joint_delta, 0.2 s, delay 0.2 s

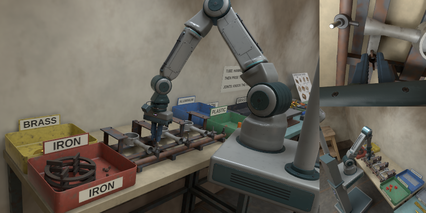R joints 22 37 32 127 -45 27 -42, 455 34 52, 1 -1 -100, 100 -3 1, 13. Torso joints 574. Base. Camera -30 960 470, 44 -86 -26, -87 -48 9

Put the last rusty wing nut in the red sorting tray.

R440485530423593583629487 B500500500
